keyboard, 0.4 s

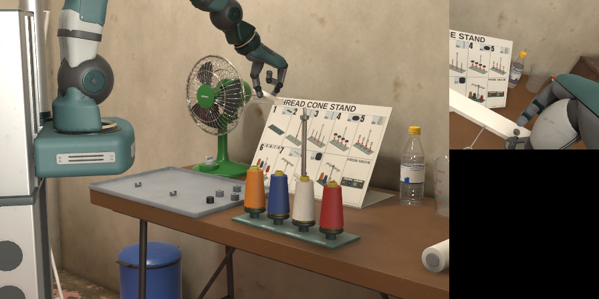R 108 165 1615, -3 94 33, 99 0 11, 10, tips 15 27 124, 16 59 125, 7 45 62. Base. Camera 1233, 0 19 98, 100 0 0

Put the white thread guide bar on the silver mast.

> d58 r41 s41 e7 x10 thumb 1 0 0
